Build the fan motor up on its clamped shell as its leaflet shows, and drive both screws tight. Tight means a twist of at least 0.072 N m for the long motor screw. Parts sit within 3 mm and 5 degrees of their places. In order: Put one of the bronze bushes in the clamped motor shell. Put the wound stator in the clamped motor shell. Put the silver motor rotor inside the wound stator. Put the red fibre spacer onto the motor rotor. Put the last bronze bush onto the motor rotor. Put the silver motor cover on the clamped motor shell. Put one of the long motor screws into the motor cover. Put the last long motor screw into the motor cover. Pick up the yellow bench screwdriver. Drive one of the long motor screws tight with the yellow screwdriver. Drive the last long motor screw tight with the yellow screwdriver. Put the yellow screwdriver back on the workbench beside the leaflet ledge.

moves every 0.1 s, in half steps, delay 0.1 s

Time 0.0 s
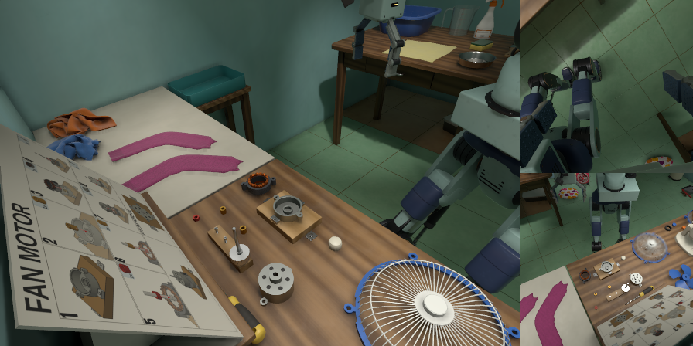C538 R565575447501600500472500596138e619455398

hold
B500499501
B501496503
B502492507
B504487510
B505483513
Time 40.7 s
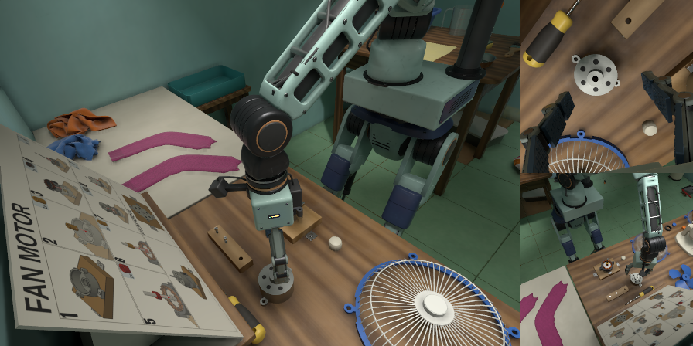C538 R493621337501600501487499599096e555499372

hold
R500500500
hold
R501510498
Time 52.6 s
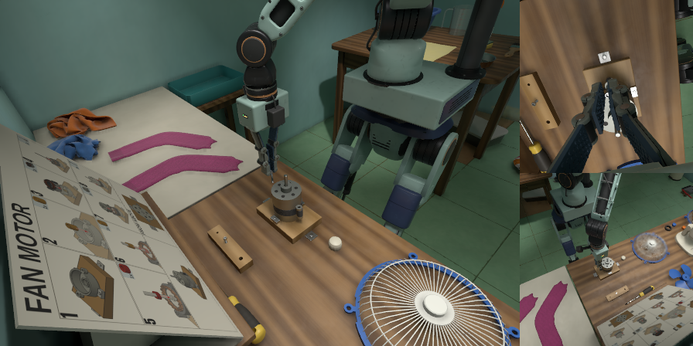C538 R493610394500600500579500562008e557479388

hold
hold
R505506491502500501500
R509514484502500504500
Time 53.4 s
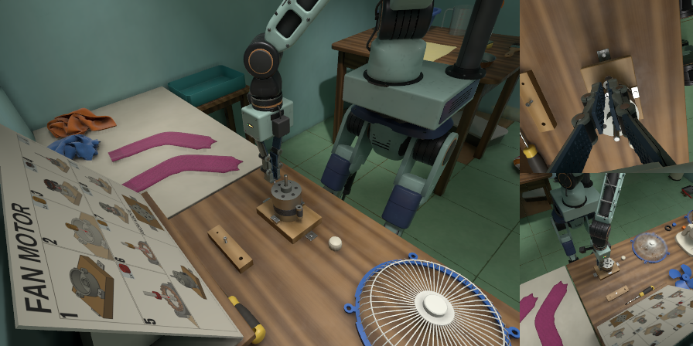C538 R494614392498600501578501562008e558481386

R502522501
R500524500
R500522500
R500520500
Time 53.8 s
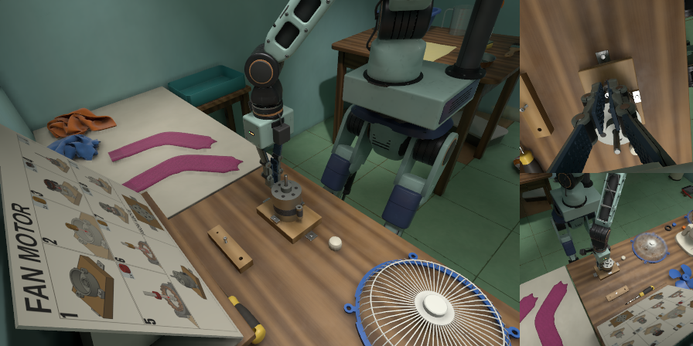C538 R494619392498600501578501562008e555484385

R500512500
hold
hold
R500500500500502500515
R498498499500500500509
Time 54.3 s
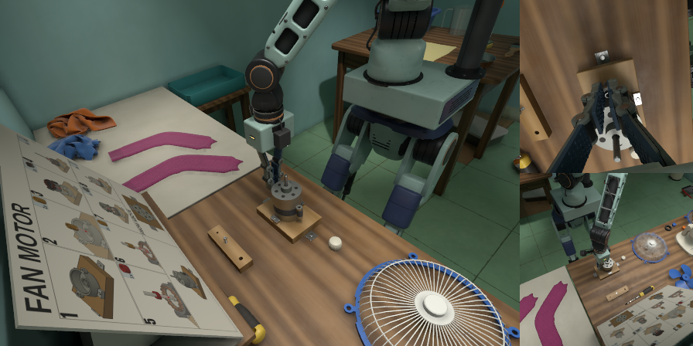C538 R494621392498600501578501562008e554485384

hold
R500494500
R502470501
R500444500500498500495
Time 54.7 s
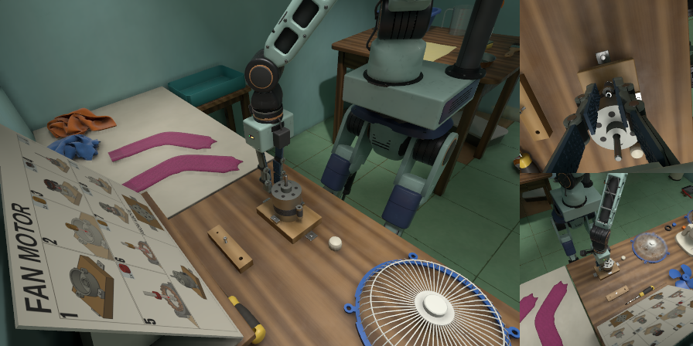C538 R494620392498600501578501562023e554485384

R490436490500486500500e528474516
R478446478500472500500e515484511
R466476467500456500500e489500503
R458504460500442500504e467516497
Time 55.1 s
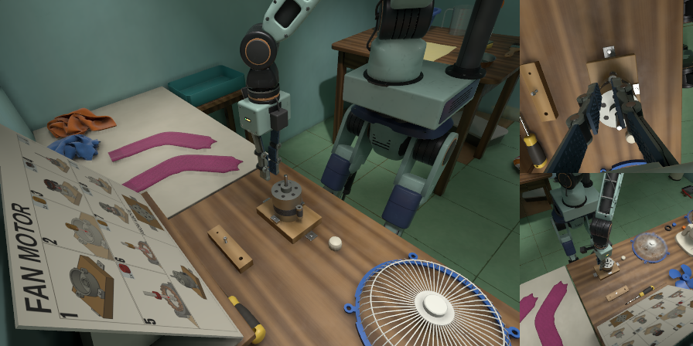C538 R492608390498600500571501570018e559479388

R453522457500436500500e455526491
R454526456500436500500e452530491
R454528456500436500500e452532491
R454530456500436500500
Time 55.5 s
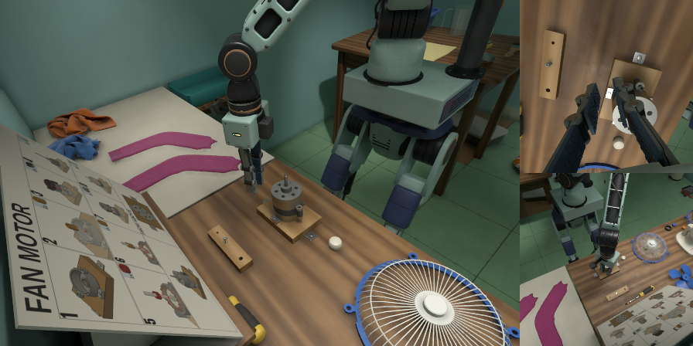C538 R482611381499600500533500594022e550484386

R453532453500436500500
R452534455499436502503
R454534456497436501500
R454532456497436501500
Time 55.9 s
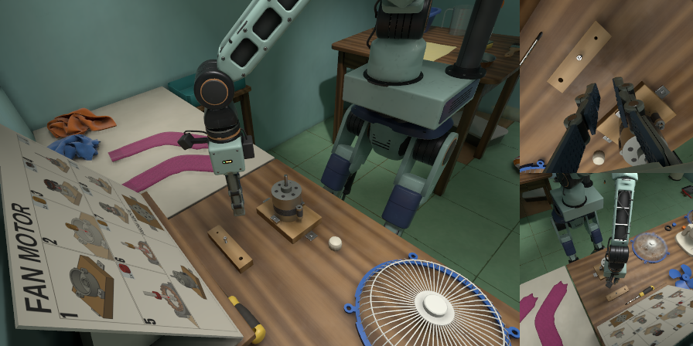C538 R472618370500600501484499599025e540493384

R456530459499440502500
R464524466499452502500
R480514479499472502500
R494504494499490502504
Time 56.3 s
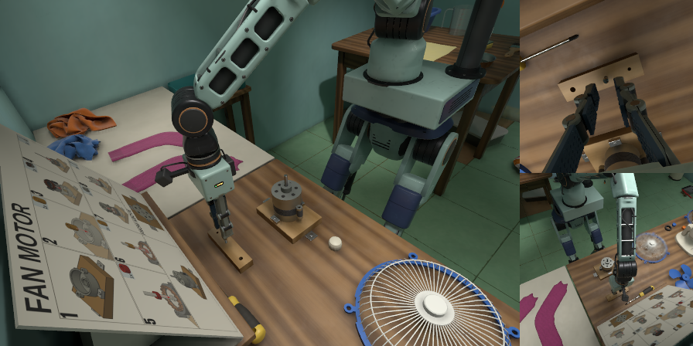C538 R463625361500600500444500583025e530502383

hold
hold
R498500499500502500497
hold
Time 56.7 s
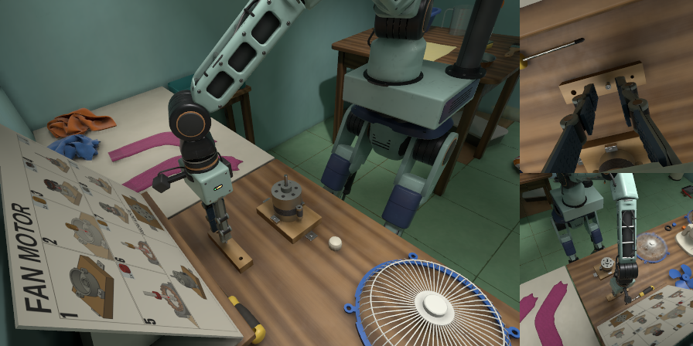C538 R462625361500600500440500580029e530502384

R500500500
hold
hold
R500514500
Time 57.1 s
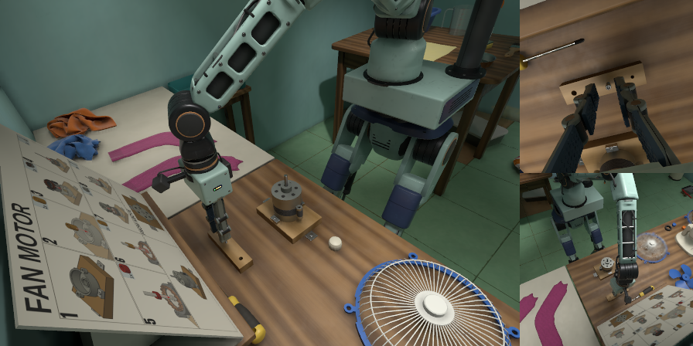C538 R462625361500600500440500580026e530503383

R499528502
R499532502e493522492
R499526502
R500514500
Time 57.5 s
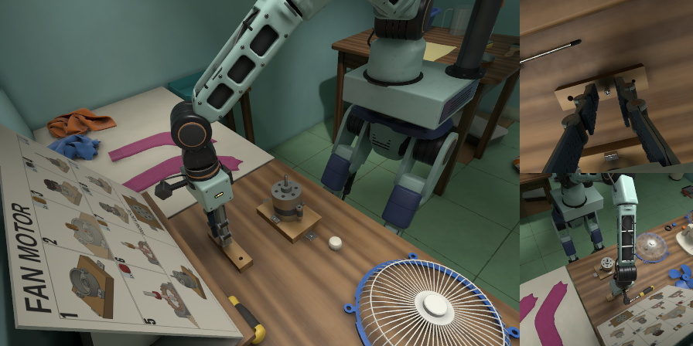C538 R462631361500600500440500580026e529506383

R500506500
hold
R500500500500500500474
hold
